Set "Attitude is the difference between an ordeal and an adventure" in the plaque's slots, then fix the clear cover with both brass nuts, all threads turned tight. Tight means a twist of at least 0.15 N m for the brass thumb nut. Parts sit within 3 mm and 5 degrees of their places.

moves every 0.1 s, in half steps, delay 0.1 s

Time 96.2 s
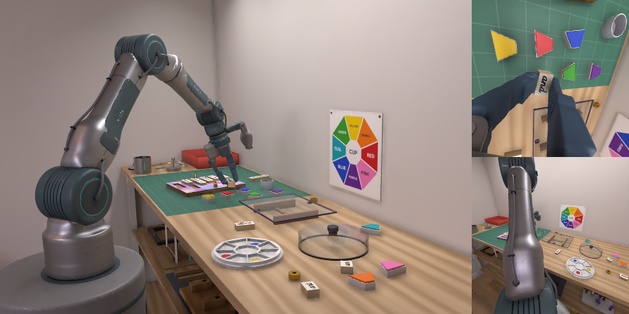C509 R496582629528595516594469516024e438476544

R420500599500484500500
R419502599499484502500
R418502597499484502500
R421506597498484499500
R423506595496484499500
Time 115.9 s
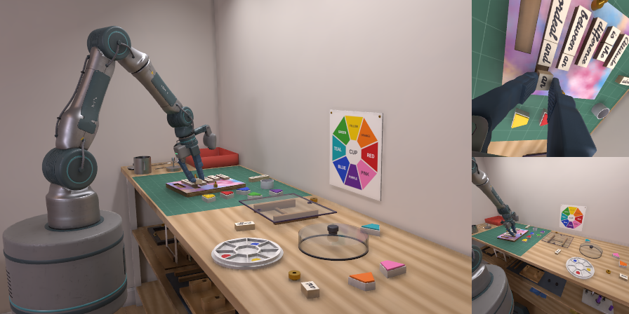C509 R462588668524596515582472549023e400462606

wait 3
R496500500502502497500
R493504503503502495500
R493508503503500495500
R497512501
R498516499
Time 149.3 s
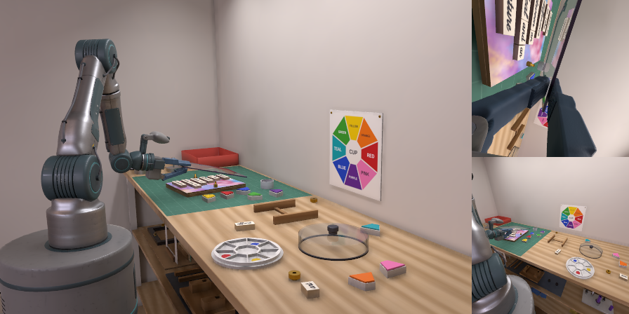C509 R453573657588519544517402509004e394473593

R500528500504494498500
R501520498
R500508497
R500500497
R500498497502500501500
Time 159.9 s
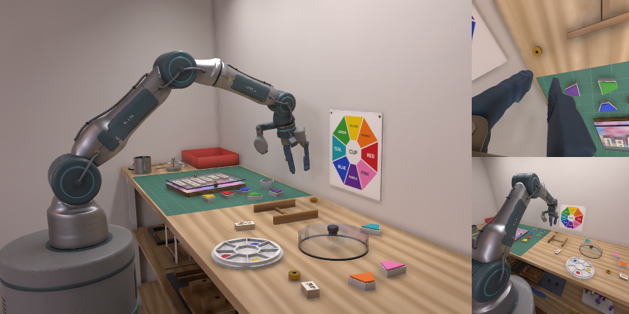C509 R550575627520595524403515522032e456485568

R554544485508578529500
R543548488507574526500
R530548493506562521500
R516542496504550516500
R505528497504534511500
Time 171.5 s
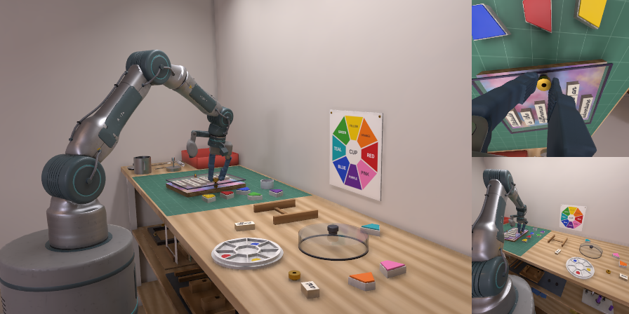C509 R474589668485598515402486489023e433482590

R502496506502580500500
R505496505500580500500
R506496504500580500500
R506496504500580500500
R507498503502580499500
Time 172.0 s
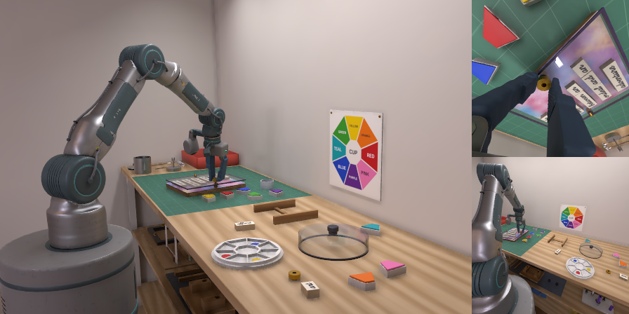C509 R475589670498598522419486556023e429478588

R508496503501580499500
R507496501501580498500
R509496501500582500500
R509496499502582501500
R509498498502582500500
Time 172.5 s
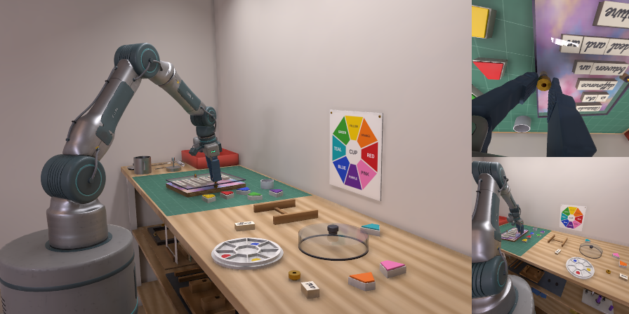C509 R477589670513598517476486596023e425478590

R509498495502580498500
R508498494500580498500
R507496493500580500500
R506494494502582499500
R505494493502582499500
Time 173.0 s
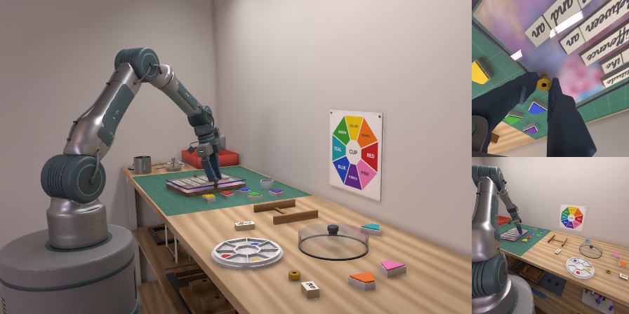C509 R479590670522598504544487589023e424481594

R504494492502582499500
R503496489501580501500
R501496488503580500500
R501496489501582498500
R500496489500582500500
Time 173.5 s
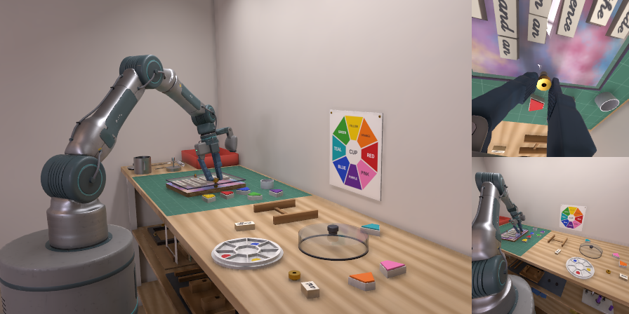C509 R480590668519598489592486537023e426486599

R498496489502580500500
R497496490502576500500
R498496492500550500500
hold
hold
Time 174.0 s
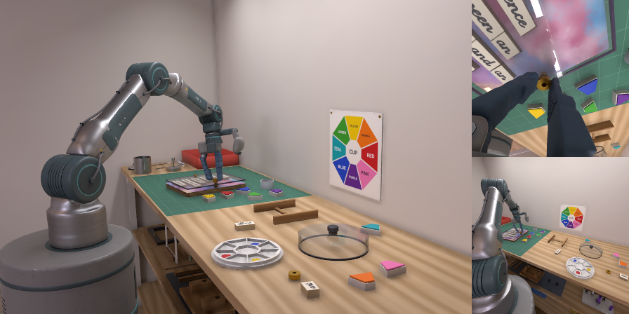C509 R480590666508598480596486475023e430491602

R499496498502500499490
hold
hold
R499496498500500500510
hold
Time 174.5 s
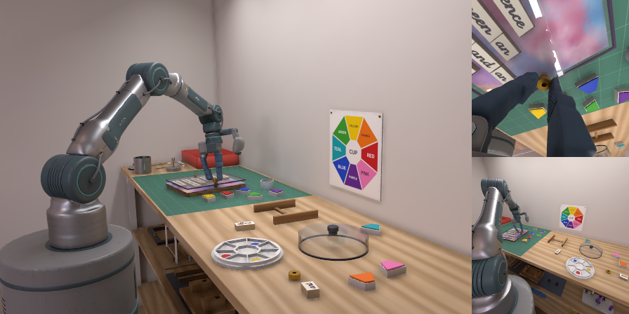C509 R480590666509598480596486474023e430491602

hold
hold
R499498498500494500500
R503498503502458499500
R506498509504418501500
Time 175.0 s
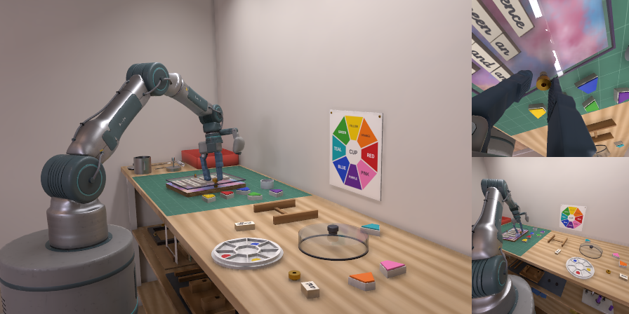C509 R480590666509598480596486475033e430491602

R504496511506396501500
R500498512506392502500
R495498513504390503500
R493498512503390503500
R489498509504392505500
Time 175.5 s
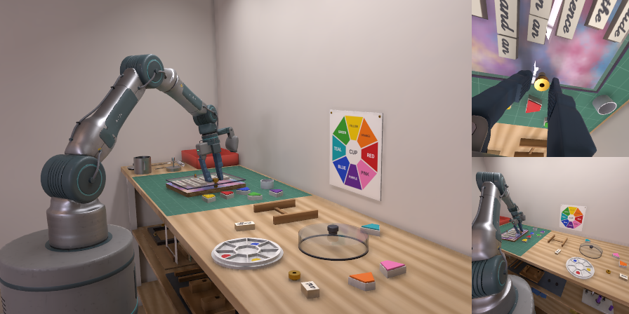C509 R480590669518598496582487555033e427484597

R487496507503392506500
R486496505502392506500
R484498503501392506500
R483498498499392506500
R482498494498390506500
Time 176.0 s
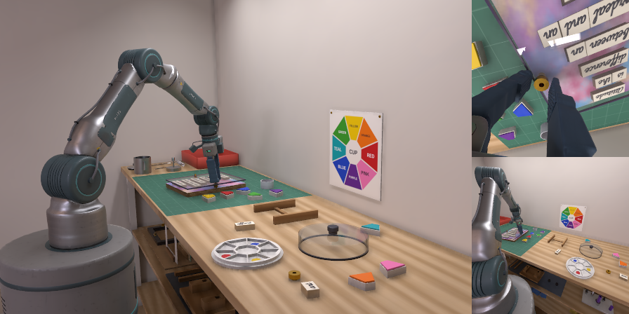C509 R477590671509599512503488599033e427481593

R485498491497390506500
R486498491496392505500
R487498487495392504500
R488498483493392502500
R493498483493392500500
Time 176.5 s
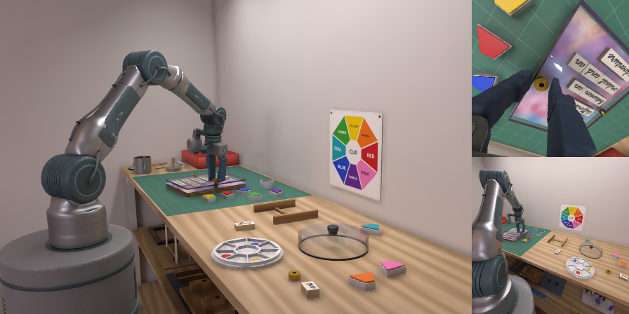C509 R474590670494599511426489567033e431483593

R496496482496392500500
R499498482496392501500
R501498482498392500500
R504498484498392500500
R507496485500392500500
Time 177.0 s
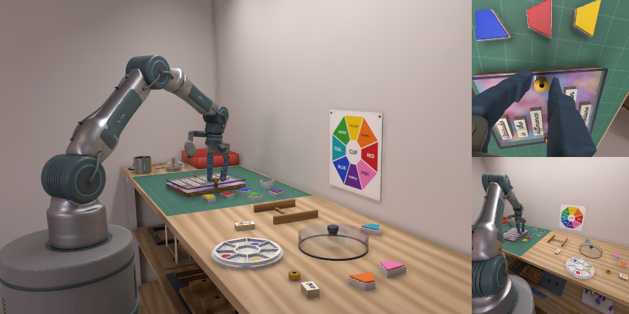C509 R473590666490599497406489469033e432486596

R510496487500392500500
R510496488501392498500
R513496490499392498500
R514496493499392498500
R516498497499392498500
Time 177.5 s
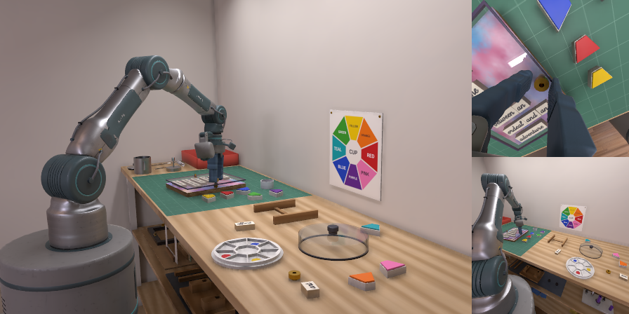C509 R475590663497599490472490405033e431486597

R514498499500394500500
R512496503500394500500
R510496507500400500500
R503496506501434498500
R499498502501474498483
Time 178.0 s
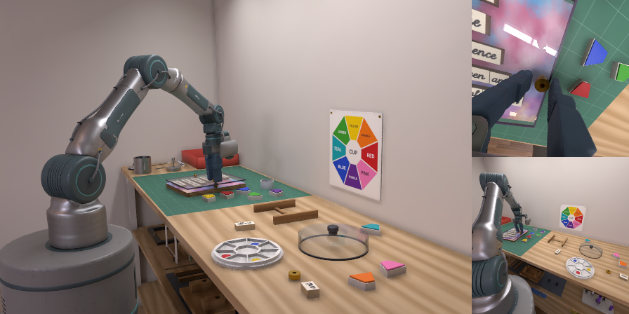C509 R479590664506599492560490421033e430485596

hold
hold
hold
R499496499500500500500
hold
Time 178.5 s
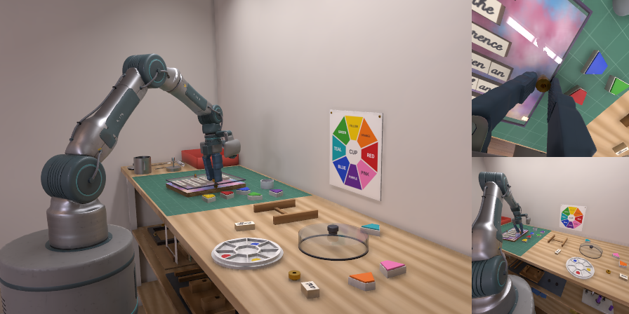C509 R479590665507599493569490428025e429485596

R499496499500508500500
R494498497500548500500
R490498493501594501500
R486498495502620501500
R485498495500626500500
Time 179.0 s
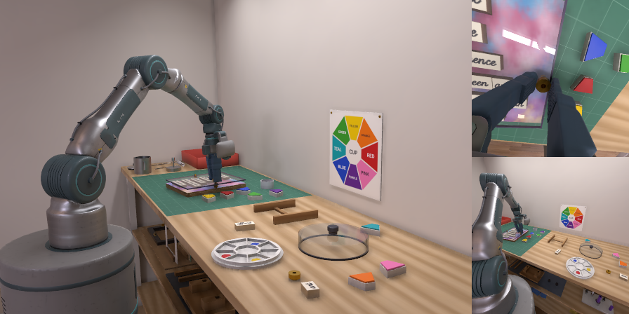C509 R478590664503600491532490406024e430486597

R484498498500624500490
R484498502502624500500
R487498505502624502500
R488498508501624502500
R490498510501624502500
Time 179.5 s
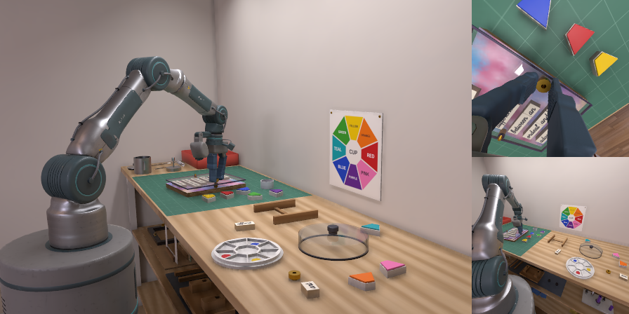C509 R475590665493599493430490429023e431487597

R493498512502624501500
R496498512502624501500
R499498512502624500500
R502498512502624500500
R504498511502624500500
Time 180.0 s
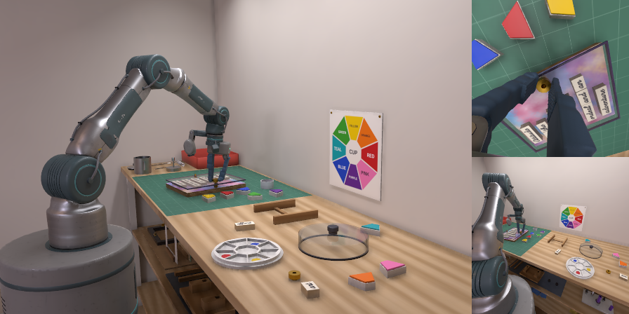C509 R474590668490599503405490530023e432486595

R508498509502624499500
R510498507503626500500
R512498505503626500500
R512498502502624501500
R513498499502624501500
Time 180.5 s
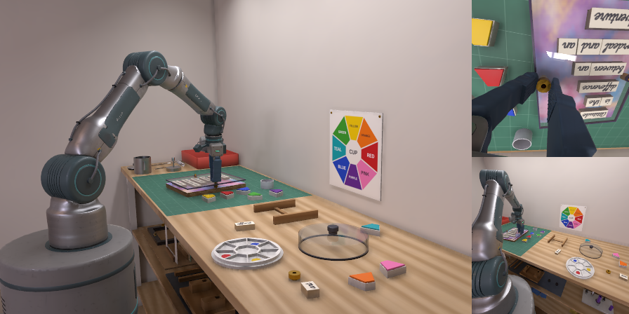C509 R476591670498599510485490598023e430483593

R512498495500624500500
R511498492500624500500
R511498489502624499500
R508498487502624499500
R505498486500626500500
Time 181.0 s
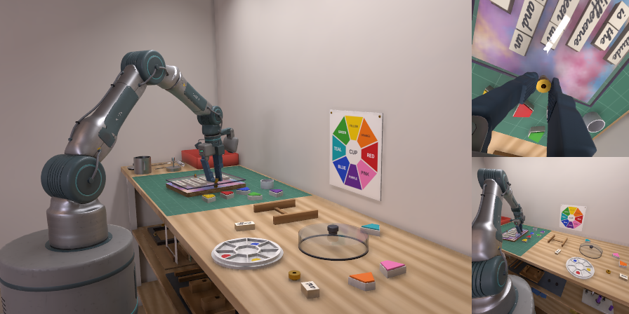C509 R479591669508599506581490558023e429482593

R503498483500626500500
R500498485500616500500
R499498490500576500500
hold
R499498496
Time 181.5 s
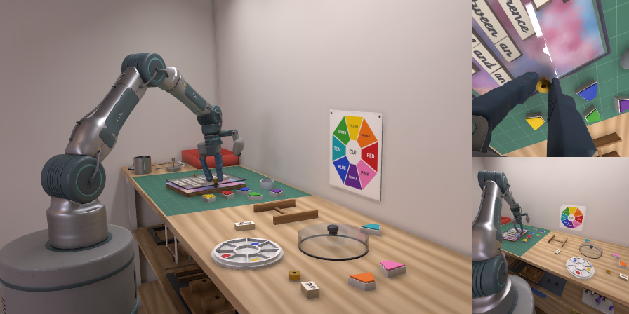C509 R480591666510599497596490474023e429484595

hold
R499498498500500500510
hold
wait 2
R499496498500492500500
R503496503500452500500
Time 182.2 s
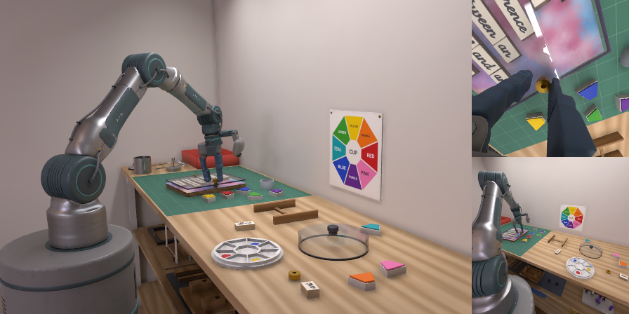C509 R480591666510599497596490473033e429484596

R504496509500406500500
R502498512500380500500
R497498514502376498500
R490496512502376501500
R488496509500376500500
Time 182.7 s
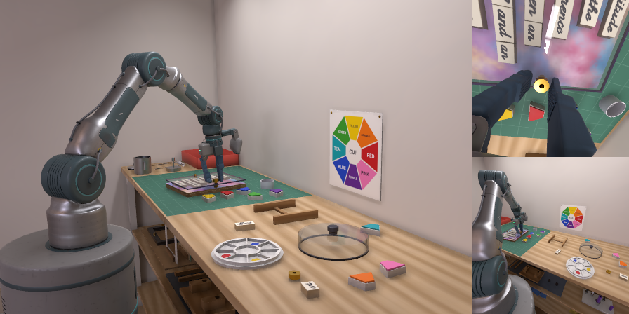C509 R480591669509599505587490547033e429483594

R485496508500374500500
R484498504500374500500
R482498499500376500500
R481498495500376500500
R480496493500376500500
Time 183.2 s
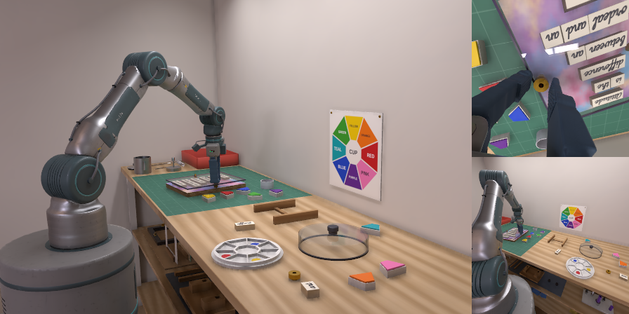C509 R477591671500599510497490599033e430483594

R484496490500374500500
R487498486499376502500
R489498482499376502500
R493498480500376500500
R497498479500374500500
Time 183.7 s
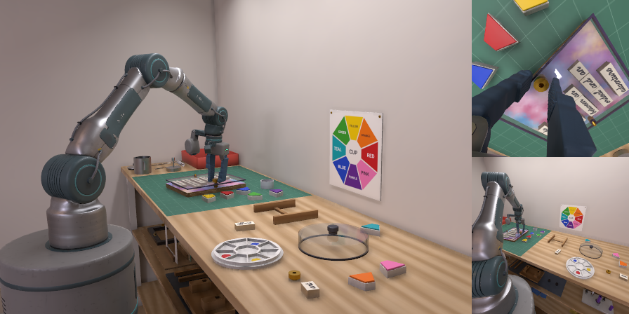C509 R473591669491599505410490542033e431485595

R502498479500376500500
R502498482498376500500
R506496483498376500500
R510496485498376499500
R514496486500376500500
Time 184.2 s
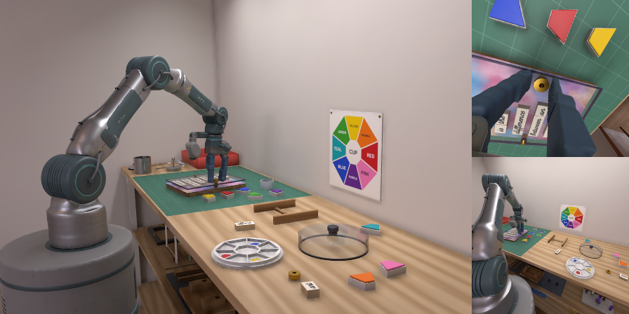C509 R473591665492599494422490438033e432486596

R515498490500376500500
R517498494499376498500
R516498498500376498500
R514496504500376500500
R513496507500384500500
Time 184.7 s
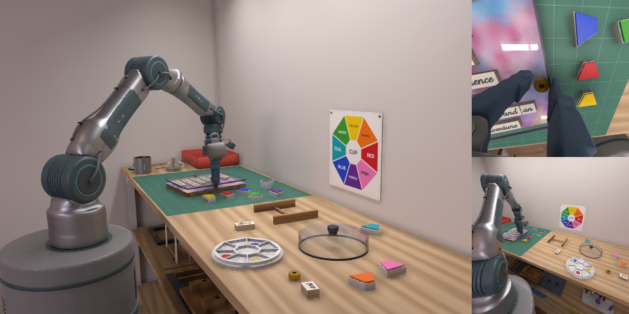C509 R477591663501599490509490401033e430486597

R506496507501424498500
R500496503501470498482
hold
hold
R499496499500500500500
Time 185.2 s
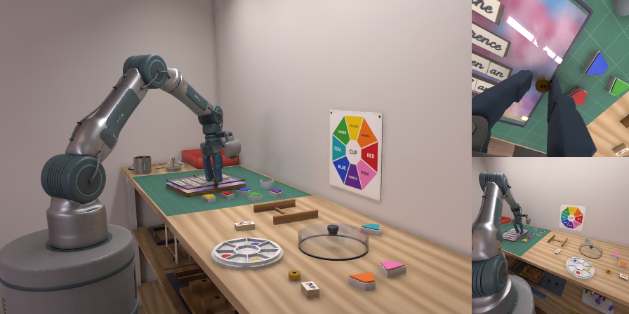C509 R479591665507599493569490428027e429485596

R497496497500508500500
R493496496500548500500
R490498493501594501500
R486498495502620501500
R484498497500626500500
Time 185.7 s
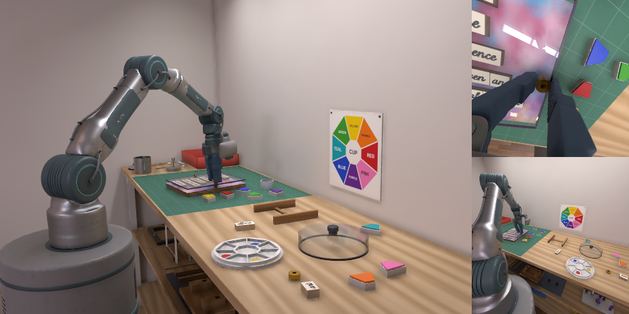C509 R479591664505599491552489415025e430486597

R484498498500626500500
R484498502500626500500
R487498505500626500500
R488498508501624502500
R490498510503624500500
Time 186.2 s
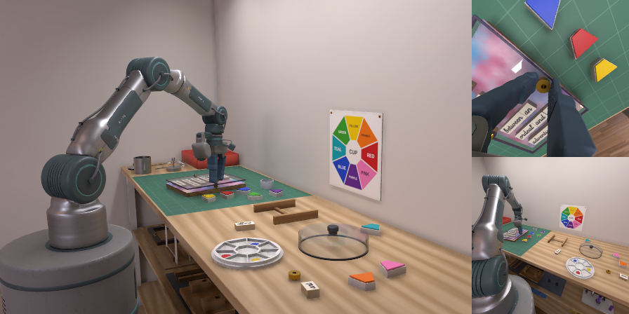C509 R475591665494599491438490422023e432487597

R493498512503624500500
R496498512502624501500
R499498512502624500500
R502498512502624500500
R504498511502624502500
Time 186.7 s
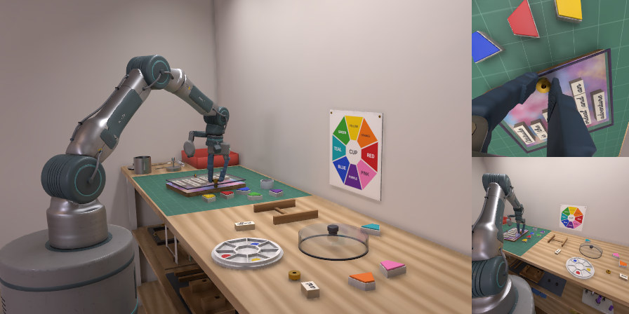C509 R474591667490599501401490509023e432486595

R508498509503624501500
R510498507503626500500
R512498505502626501500
R512498502502624501500
R513498497502624501500
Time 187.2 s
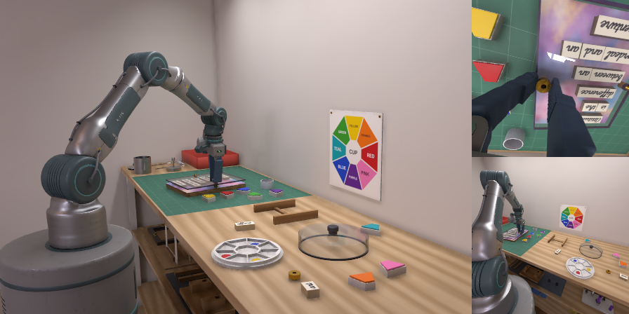C509 R476591670497599510474490596023e431483593

R512498495500624498500
R511498492500624500500
R511498489502624499500
R508498487502626499500
R505498486501626499500
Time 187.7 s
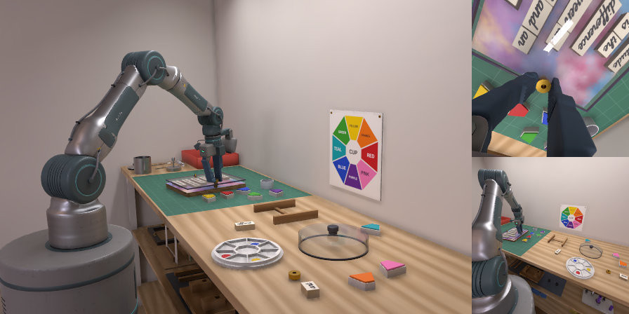C509 R479591669507599507574490567023e429483594

R502498485500624500500
R500498485500616500500
R499498490500576500500
hold
R499498496
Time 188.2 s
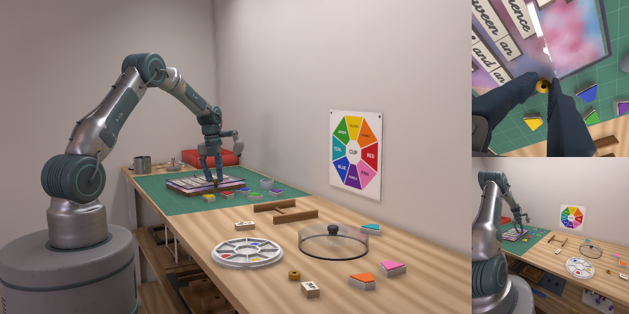C509 R480591667510599498596490476023e429484596

hold
R499498496500500500510
R499498498500500500509
hold
hold
R499496498499492498500
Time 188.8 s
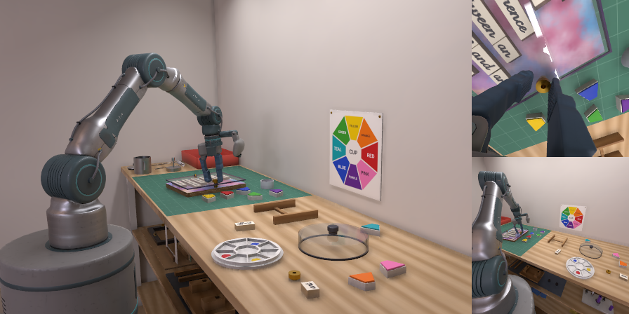C509 R480591666510599497596490474033e429484596

R501496504500452500500
R504496509500406500500
R502498514500382500500
R497498514502376500500
R490496512502376501500
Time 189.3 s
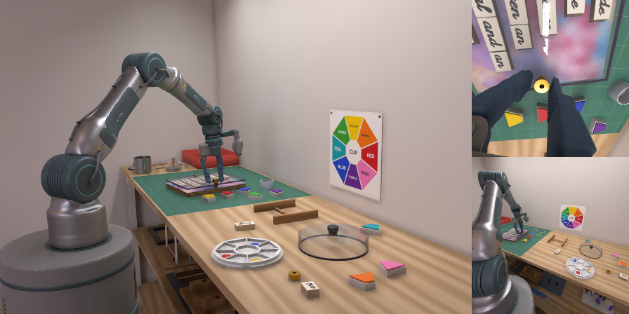C509 R481591668510599502596490527032e429484595

R488496509500374500500
R485496508500374500500
R483498504500376500500
R482496499502376499500
R481496495500376500500
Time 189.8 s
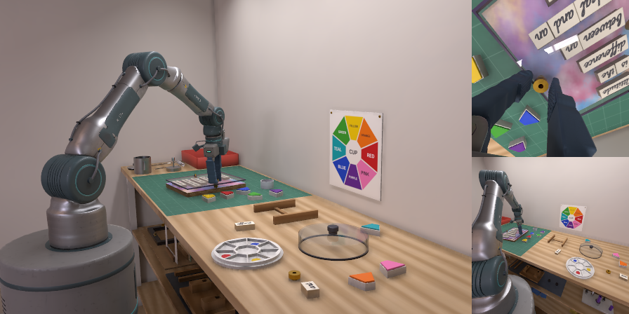C509 R478591671502599510519490598032e430483594

R482496491500376500500
R484498490499374502500
R485498485499374502500
R489498482500376500500
R493498480500376500500
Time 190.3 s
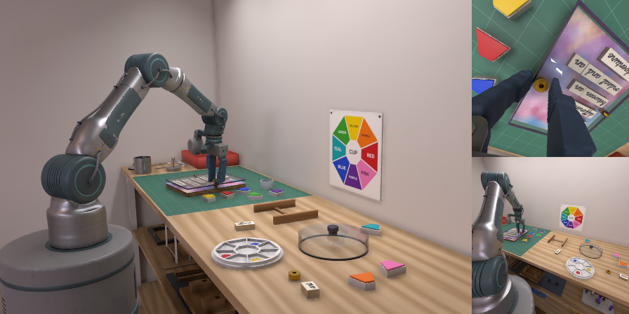C509 R474591670492599507428489569032e431485595

R497498479500376500500
R502498481498376500500
R504496482498376500500
R506498483498376500500
R510498485500376500500
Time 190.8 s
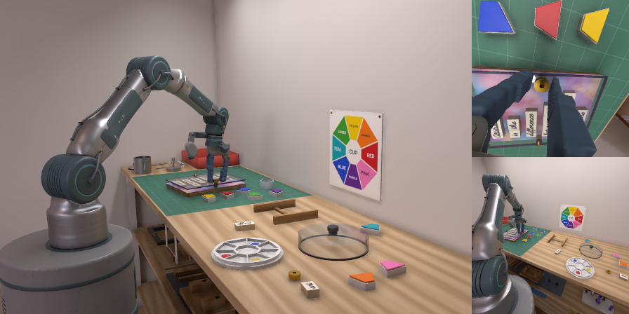C509 R473591666490599497406489467032e432486596

R513498487500376500500
R515496490502376499500
R517496494499376498500
R516496498500376498500
R514498504500376498500
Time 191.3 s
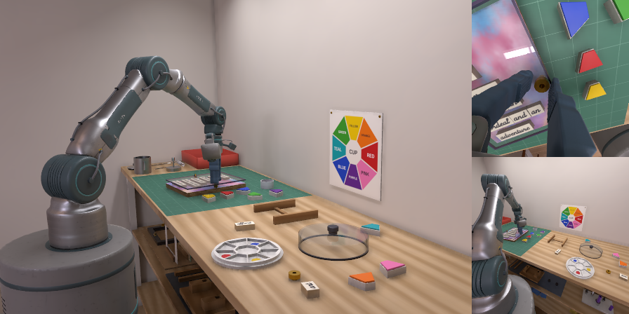C509 R477591663500599490498490401032e431486597

R511496506500382500500
R506496505500424500500
R500496503500470500483
R497498500501496499500
hold
